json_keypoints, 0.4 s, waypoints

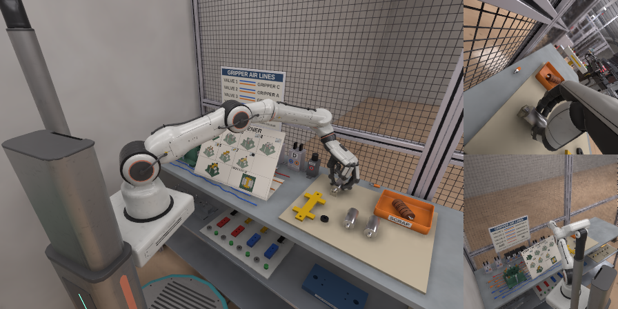R 574 -606 46, -17 5 -98, -23 -97 -1, 31, tips 22 45 176, 34 97 178, 9 96 178, -14 58 82, -30 58 74. Base. Camera -408 -561 640, 80 39 -45, 43 -90 -2
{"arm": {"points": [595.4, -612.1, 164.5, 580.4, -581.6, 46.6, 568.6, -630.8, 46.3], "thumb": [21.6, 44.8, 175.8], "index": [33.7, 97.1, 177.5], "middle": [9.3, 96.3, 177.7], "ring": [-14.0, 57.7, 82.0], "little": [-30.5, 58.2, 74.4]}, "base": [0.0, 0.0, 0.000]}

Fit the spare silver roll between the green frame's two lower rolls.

{"arm": {"points": [605.4, -571.7, 225.1, 589.0, -549.2, 106.9, 580.4, -584.5, 107.0], "thumb": [26.5, 87.2, 157.2], "index": [31.2, 75.9, 171.3], "middle": [8.0, 73.3, 168.4], "ring": [-14.9, 60.3, 80.0], "little": [-30.2, 58.8, 72.7]}, "base": [0.3, 0.2, 0.000]}
